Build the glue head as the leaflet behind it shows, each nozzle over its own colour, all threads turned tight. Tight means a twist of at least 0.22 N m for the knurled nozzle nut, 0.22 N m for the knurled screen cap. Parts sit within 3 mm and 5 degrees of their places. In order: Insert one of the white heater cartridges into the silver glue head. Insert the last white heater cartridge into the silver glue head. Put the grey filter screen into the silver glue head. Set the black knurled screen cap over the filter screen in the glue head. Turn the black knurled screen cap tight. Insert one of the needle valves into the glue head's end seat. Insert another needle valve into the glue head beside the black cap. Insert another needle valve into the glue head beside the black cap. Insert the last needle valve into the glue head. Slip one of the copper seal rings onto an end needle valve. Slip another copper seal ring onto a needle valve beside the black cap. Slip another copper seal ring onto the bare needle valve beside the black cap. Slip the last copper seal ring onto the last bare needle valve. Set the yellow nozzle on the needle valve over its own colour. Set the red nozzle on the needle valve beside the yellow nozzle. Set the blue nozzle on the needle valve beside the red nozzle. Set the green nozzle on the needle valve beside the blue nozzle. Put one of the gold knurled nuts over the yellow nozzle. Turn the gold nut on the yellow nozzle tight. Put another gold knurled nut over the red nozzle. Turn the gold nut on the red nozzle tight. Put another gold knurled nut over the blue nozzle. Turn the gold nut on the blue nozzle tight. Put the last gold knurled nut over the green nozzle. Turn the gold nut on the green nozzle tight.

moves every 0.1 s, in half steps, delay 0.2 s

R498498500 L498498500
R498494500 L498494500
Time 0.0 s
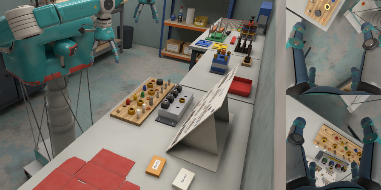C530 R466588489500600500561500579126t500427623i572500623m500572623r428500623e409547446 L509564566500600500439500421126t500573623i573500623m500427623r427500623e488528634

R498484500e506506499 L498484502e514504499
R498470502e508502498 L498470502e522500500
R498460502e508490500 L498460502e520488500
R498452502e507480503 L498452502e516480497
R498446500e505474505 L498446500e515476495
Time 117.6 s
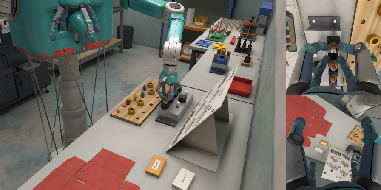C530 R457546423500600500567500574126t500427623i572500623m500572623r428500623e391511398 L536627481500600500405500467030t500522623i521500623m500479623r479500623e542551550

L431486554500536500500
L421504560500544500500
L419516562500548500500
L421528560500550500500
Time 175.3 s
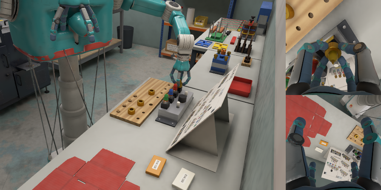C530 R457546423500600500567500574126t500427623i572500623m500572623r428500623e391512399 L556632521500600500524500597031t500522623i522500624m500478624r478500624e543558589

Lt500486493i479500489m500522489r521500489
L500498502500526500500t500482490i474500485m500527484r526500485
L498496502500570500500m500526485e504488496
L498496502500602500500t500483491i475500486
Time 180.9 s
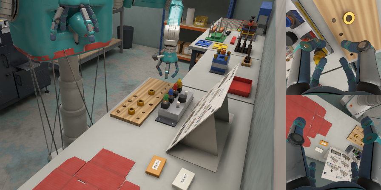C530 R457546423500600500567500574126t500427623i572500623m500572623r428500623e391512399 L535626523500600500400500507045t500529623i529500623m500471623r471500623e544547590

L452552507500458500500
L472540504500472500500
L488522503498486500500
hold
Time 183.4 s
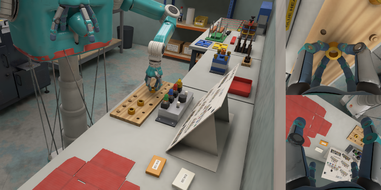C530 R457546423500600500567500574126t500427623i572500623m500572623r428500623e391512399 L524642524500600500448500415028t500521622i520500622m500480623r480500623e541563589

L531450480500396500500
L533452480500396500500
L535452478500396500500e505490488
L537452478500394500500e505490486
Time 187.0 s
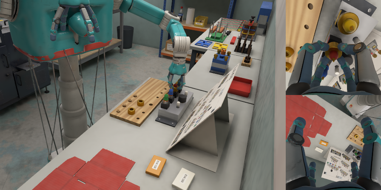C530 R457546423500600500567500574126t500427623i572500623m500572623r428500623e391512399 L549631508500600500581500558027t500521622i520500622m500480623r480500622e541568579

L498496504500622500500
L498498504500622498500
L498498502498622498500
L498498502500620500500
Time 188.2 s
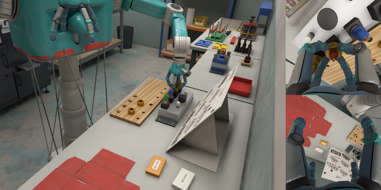C530 R457546423500600500567500574126t500427623i572500623m500572623r428500623e391512399 L550631508500600500452500412027t500521622i520500622m500480623r480500622e544558577

L498498500500622498500
L498498498500622500500
L498498500500620500500
L498498500498622500500
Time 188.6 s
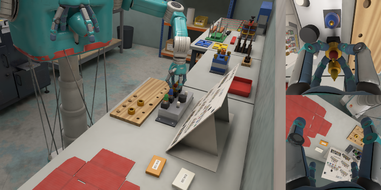C530 R457546423500600500567500574126t500427623i572500623m500572623r428500623e391512399 L550631508500600500400500493027t500521622i520500622m500480623r480500622e545555577

L498498500500622500500t500489495i484501493m500516492r517501492
L498498500500622498500t500496499i494500498m500506498r506500498
L496498500500614498500t500501500i501500500m500499500r499500500
L498498500500572500500t500502500i502500500m500498500r498500500
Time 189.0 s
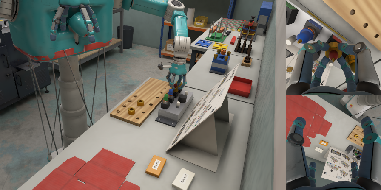C530 R457546423500600500567500574126t500427623i572500623m500572623r428500623e391512399 L550631508500600500432500573028t500521622i521500622m500480623r479500623e545553576

L498498500500526500500t500503500i503500500m500498500r498500500
hold
L498498502500500500500m500499500
Lt500500499
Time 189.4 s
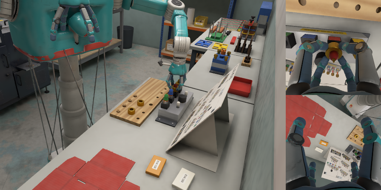C530 R457546423500600500567500574126t500427623i572500623m500572623r428500623e391512399 L549631508500600500459500591033t500524623i523500623m500477623r476500623e545553576

L500498502500492500500t500499500
L500496502500450500500
L500494502500406500500t500500501i501500500m500497500r499500500e500500502
L498496502500384500500t500501500r498500500
L498496502500380500500t500502500i502500500
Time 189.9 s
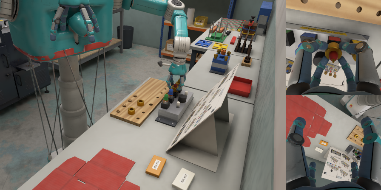C530 R457546423500600500567500574126t500427623i572500623m500572623r428500623e391512399 L549631508500600500438500578034t500524623i524500623m500477623r476500623e545553576

L498498502500378502500r498500500
L500498500500378500500
L500498500500378500500
L498496500500378500500
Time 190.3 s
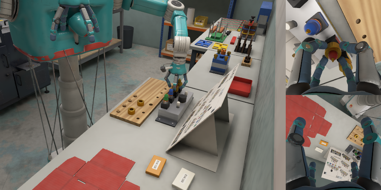C530 R457546423500600500567500574126t500427623i572500623m500572623r428500623e391512399 L549631508499600500400499501039t500526623i526500623m500474623r474500623e545555577

L498496502500378500500
L498498502500380500500
L500498502500380500500
L498498502500378500500
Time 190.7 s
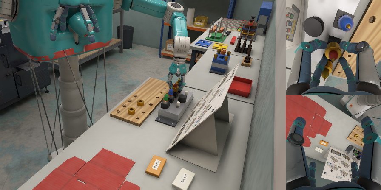C530 R457546423500600500567500574126t500427623i572500623m500572623r428500623e391512399 L549631508500600500436500423039t500526623i526500623m500474623r474500623e544558577

L498498500500378500500
L498496500500378500500
L498498502500378500500
L498496502500378500500
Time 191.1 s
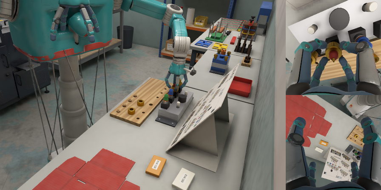C530 R457546423500600500567500574126t500427623i572500623m500572623r428500623e391512399 L549631508500600500520500402039t500526623i526500623m500474623r474500623e543561578

L500498502500378500500
L500498500500378500500
L500498500500378502500
L498496500498380500500
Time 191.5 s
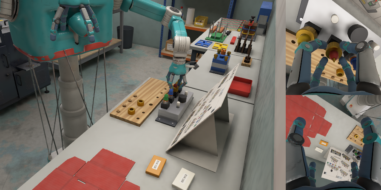C530 R457546423500600500567500574126t500427623i572500623m500572623r428500623e391512399 L550631508500600500589500455039t500526623i526500623m500474623r474500623e542564579

L498496502500380500500e496510502
L498498502500378502500t500497500i497500500m500504500r504500500
L500496500500378502500t500496500i496500500m500505500r505500500
L500498500500386500500t500496500m500505500
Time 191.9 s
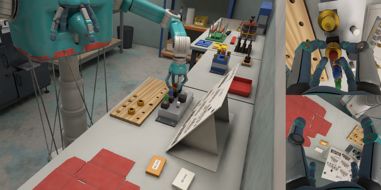C530 R457546423500600500567500574126t500427623i572500623m500572623r428500623e391512399 L549631508500600500591500541039t500526623i526500623m500474623r474500623e541567579

L500498500500428500500t500496500i496500500m500505500r505500500
L498498500500474500500t500496500i496500500m500500499r505500500
Lt500501500i501500500r505500500
Lt500497498i494500498m500508497r506500497
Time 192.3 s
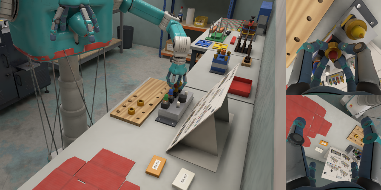C530 R457546423500600500567500574126t500427623i572500623m500572623r428500623e391512399 L550631508500600500548501588031t500522623i523500623m500478624r478500623e540569579

L498498502500508500500t500490496i485500494m500517494r514500493
L498498502500550500500t500488495i483500492m500518493r516500492
L498496502500594500500
L498496502500616498500r516500492
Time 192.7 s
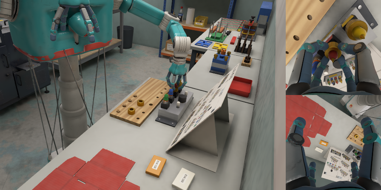C530 R457546423500600500567500574126t500427623i572500623m500572623r428500623e391512399 L550631508500600500548500587029t500521623i522500623m500479623r480500623e540569579

L498496502500622498500t500488495i483500492m500519491r518500491
L498496502500622498500t500488494
L498498504500622500500t500486493i480500490m500521489r521500489
L498496504500622500500m500522489
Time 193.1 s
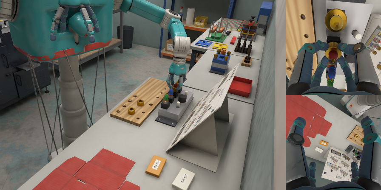C530 R457546423500600500567500574126t500427623i572500623m500572623r428500623e391512399 L549631508500600500596500528028t500521623i521500622m500480623r480500623e542566579

L500496502500622498500t500485493i479500489m500523488r522500488
L500498502500622498500
L500496502500622500500
L500496502500620500500
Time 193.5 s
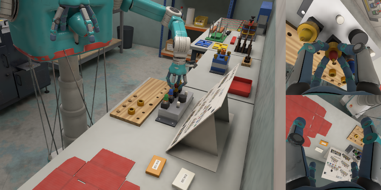C530 R457546423500600500567500574126t500427623i572500623m500572623r428500623e391512399 L549631508500600500582500443027t500520623i521500622m500480623r480500623e543563578

L500496502498622498500
L500496502498622498500
L500496502500622498500
L500496500500622500500
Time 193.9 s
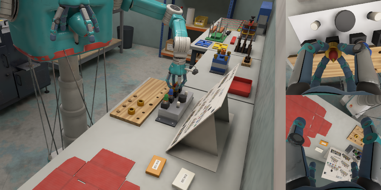C530 R457546423500600500567500574126t500427623i572500623m500572623r428500623e391512399 L549631508500600500495500400027t500521623i521500622m500480623r480500623e544559578

L500496500500622500500
L500496500498622500500
L500496500498622498500
L500496500500622498500
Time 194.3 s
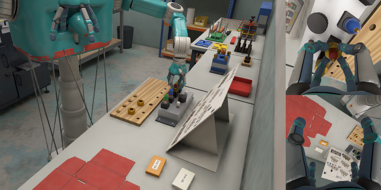C530 R457546423500600500567500574126t500427623i572500623m500572623r428500623e391512399 L549631508499600500419500441027t500521623i521500622m500480623r480500623e544556577

L498496500500620498500i479501489m500522488r522501488
L498496500500622500500i479501489r522501488
L498496500500622500500t500488495i484501493m500517492r517501492
L498498502500622500500t500496499i494500498m500506498r506500498
